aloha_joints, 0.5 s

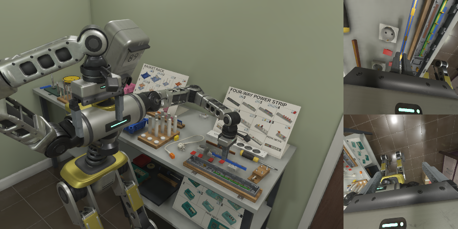R joints 164 40 -115 96 -33 111 -125, 282 -192 471, 0 0 -100, 0 -100 0, 110. L joints 21 83 -26 107 83 -88 21, 359 437 73, -1 0 -100, 2 -100 0, 6. Torso joints 377. Base. Camera 775 -522 793, -55 70 -45, 77 64 5
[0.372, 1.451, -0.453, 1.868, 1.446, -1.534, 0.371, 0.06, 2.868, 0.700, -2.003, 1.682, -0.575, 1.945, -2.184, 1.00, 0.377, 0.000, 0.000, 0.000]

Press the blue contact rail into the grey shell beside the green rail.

[0.633, 1.054, -0.553, 1.810, 1.196, -1.801, 0.521, 0.00, 2.869, 0.700, -2.003, 1.683, -0.574, 1.945, -2.183, 1.00, 0.377, 0.000, 0.000, 0.000]
